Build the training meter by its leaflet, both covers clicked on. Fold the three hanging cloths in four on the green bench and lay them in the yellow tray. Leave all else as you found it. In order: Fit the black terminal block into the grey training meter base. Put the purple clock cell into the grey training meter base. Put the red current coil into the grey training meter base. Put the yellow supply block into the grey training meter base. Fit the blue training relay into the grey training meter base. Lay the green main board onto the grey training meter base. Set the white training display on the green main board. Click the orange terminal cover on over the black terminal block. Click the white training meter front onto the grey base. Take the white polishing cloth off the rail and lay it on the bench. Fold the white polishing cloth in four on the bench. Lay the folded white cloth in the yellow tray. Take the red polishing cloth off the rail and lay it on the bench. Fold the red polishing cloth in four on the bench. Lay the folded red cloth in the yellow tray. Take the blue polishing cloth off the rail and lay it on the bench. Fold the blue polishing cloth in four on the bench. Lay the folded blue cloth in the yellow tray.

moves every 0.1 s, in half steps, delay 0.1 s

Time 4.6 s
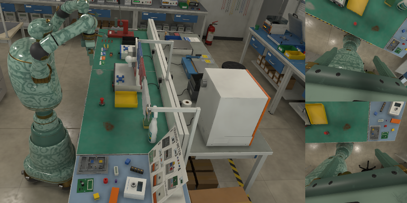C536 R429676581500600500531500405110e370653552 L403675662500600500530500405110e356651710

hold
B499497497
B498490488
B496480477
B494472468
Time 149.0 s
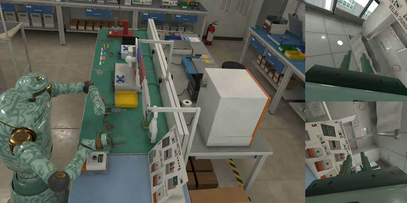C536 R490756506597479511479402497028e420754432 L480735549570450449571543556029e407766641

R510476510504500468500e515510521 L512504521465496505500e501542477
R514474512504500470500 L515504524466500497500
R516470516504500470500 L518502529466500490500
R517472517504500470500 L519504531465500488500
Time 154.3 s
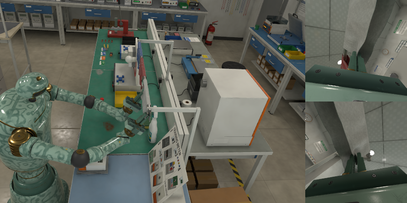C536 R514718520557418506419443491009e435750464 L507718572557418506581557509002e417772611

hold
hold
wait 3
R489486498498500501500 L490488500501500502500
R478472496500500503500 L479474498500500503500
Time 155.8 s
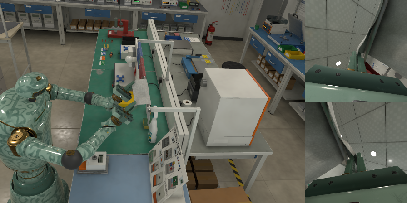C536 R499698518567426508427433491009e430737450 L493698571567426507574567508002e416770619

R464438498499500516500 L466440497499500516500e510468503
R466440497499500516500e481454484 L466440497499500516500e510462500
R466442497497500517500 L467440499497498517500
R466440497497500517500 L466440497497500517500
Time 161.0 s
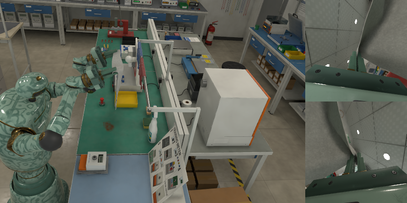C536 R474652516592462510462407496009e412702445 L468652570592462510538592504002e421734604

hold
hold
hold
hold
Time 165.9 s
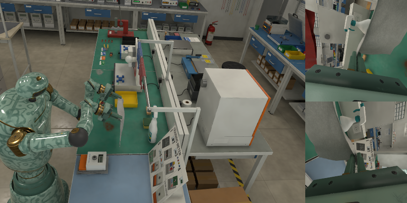C536 R477756552588547510547412505008e432724474 L471756606588547510453588495002e402799607

hold
B500501500
B500508500
B501520500
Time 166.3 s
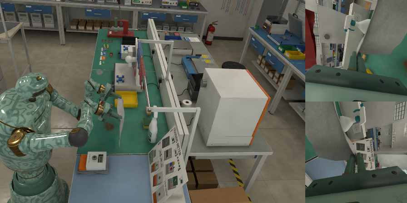C536 R477756552588547510547412505008e432724474 L471756606588547510453588495002e402799607

B502533500
B503545501
B504553501
B504557500
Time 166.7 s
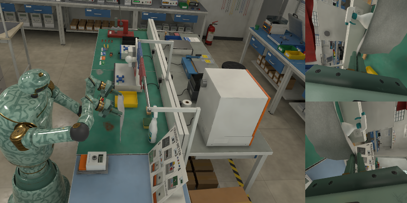C536 R476756567588547511547412505008e431724492 L470756621588547510453588495002e401799625

B503558500
B503555500
B503549500
B503540501
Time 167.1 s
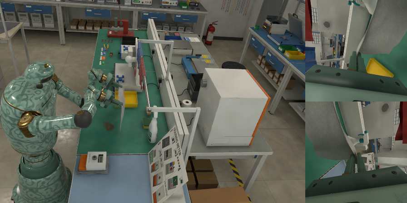C536 R475756591588547510546412505008e430724515 L469756645588547510453588495002e400799648

B502528501
B501514500
hold
hold
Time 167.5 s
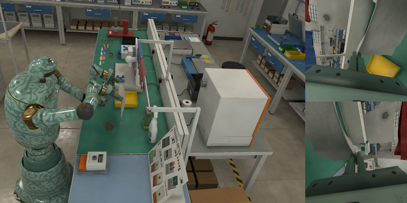C536 R474756602588547510547412505008e430724523 L468756656588547510453588495002e399799656

hold
hold
hold
hold
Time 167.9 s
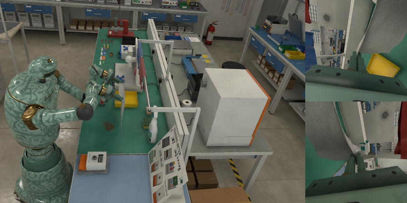C536 R474756601588547511547412505008e430724523 L468756655588547510453588495002e399799656

hold
hold
hold
hold
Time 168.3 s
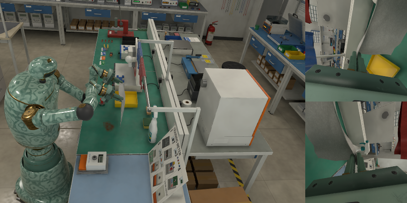C536 R474756601588547511547412505008e430724523 L468756655588547510453588495002e399799656

hold
hold
hold
hold
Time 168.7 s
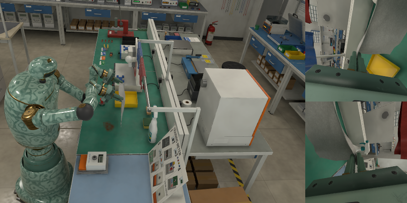C536 R474756601588547511547412505008e430724523 L468756655588547510453588495002e399799656

hold
hold
hold
hold
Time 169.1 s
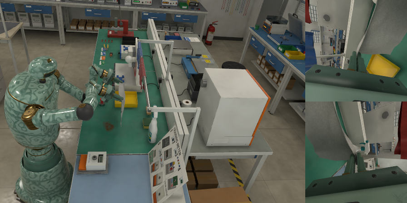C536 R474756601588547511547412505008e430724523 L468756655588547510453588495002e399799656

hold
Le498498518
Le497490558
Le494480592
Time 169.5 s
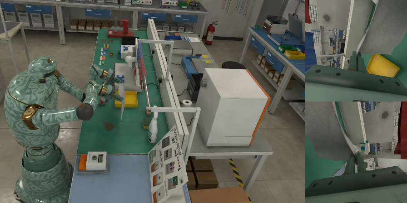C536 R475756601588547511547412505008e430724523 L468756655588547510453588495002e399799657

Le492470606
L499502498e489458609
Le486448605
Le485438599
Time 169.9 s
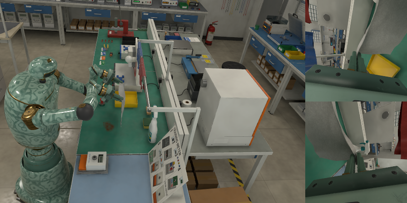C536 R475756601588547511547412505008e430724523 L469756655588546511454589495002e397790683

L497500500500502503500e483428593
L497502500e481422584
Le480420575
L498500501e479420564
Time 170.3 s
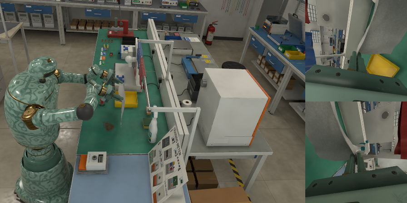C536 R474756601588547511547412505008e430724523 L468756655588547511453588495002e394779696

L498500501498502501500e478420552
Le482430540
hold
hold
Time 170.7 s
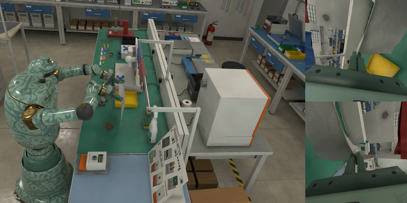C536 R474756601588547511546412505008e430724523 L468756655588547510454588495002e390763707

hold
hold
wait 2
R494508499500500503500 L493508500500500503500
R487516499499500506500 L487516499499498506500
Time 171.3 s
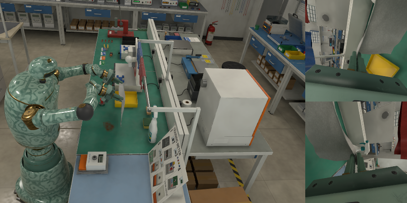C536 R474756601587547511547412505008e430724523 L468756655588547509453588495002e390762708

R480526497499500508500 L482526498499498508500
R478532496499500508500 L479532498500500510500
R478536496500502510500 L476536497498500511500
R476536497498502511500 L474536499498500511500
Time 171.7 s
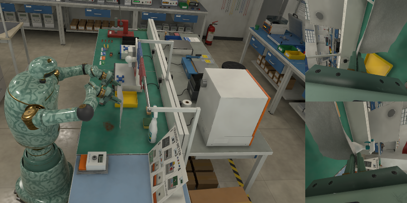C536 R471762600585552510552415506008e430725523 L465762655585552509448585494002e389763709

R479536498498500511500 L477536499499500513500
R483538497498500511500 L483538497499500513500
R496538498499500513500 L499538498499500513500
R510536500499500513500 L511538502499500513500
